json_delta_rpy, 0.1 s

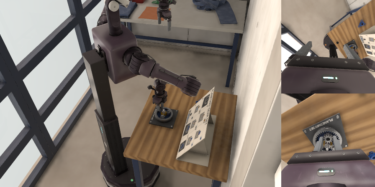R 233 -166 79, 0 0 -100, 92 40 0, 32. L 485 163 480, 0 0 -100, 0 -100 0, 110. Base. Camera -434 -1274 1428, 31 66 -68, 87 -49 -7

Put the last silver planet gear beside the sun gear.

{"right": {"position": {"x": 0.0, "y": -0.2, "z": -1.5}, "rotation": {"roll": 0.0, "pitch": 0.0, "yaw": 0.5}, "grip": 0.19}}
